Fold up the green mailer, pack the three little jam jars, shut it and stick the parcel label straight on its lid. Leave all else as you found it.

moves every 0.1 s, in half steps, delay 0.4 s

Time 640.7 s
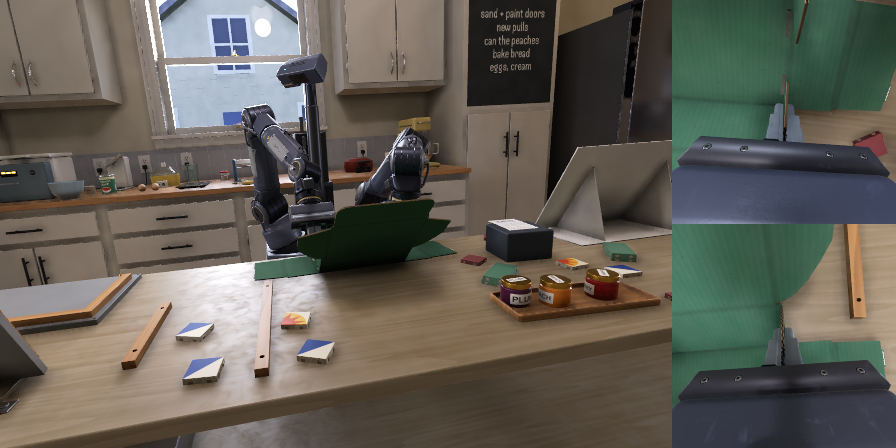C513 R487567458512582444402500479002e441480548 L541572474496599517598500521002e560507540

hold
hold
hold
R498490508501500502500
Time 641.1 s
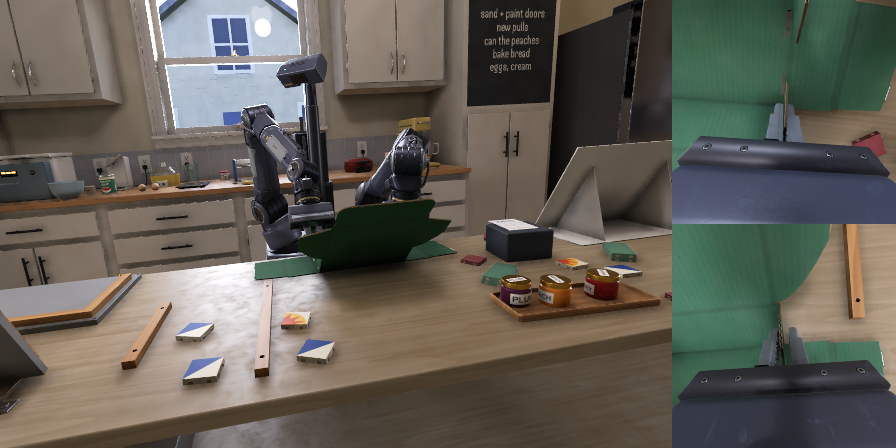C513 R486567458513582444402501479013e441480548 L541572474496598517598500521002e560507540

R496472518504500503500
R495452541511500503505
R497436574525500504500
R505440609541500508518 L499498503492500498500
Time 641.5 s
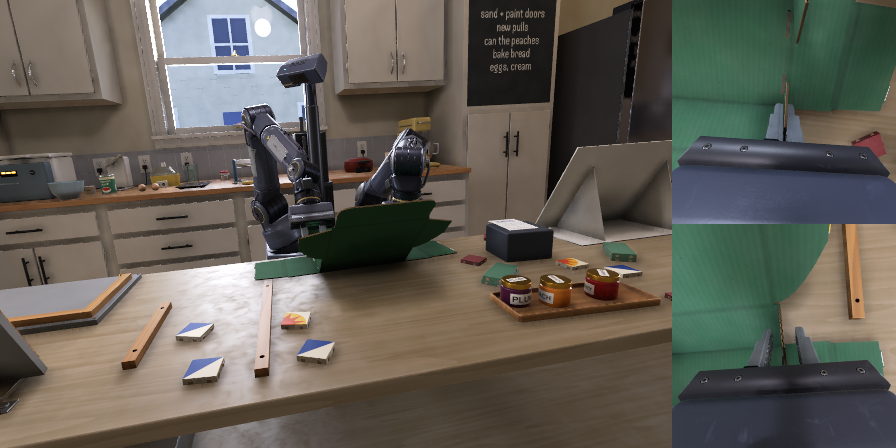C513 R486567458512581443402500479030e441480548 L541572474496598518598500521002e560507540

R515464633554500512500 L498500505482500496500
R526486648563500516514 L499500507472500495500
R528492651568500516500 L499502510468500492500
R527502647565500515509 L499502510468500492500
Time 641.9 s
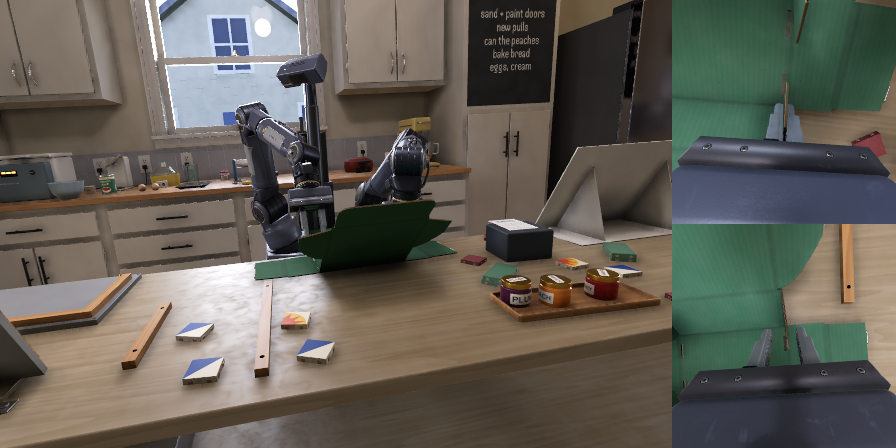C513 R485558466511586450402500479032e435478553 L541572474496598518598500521002e560507540

R522522632558500514500 L498502508468500492500
R516548601544500510500 L498502508468500492500
R509574554525500504500 L498502508468500492500
R504572511510500501500 L498502508468500492500
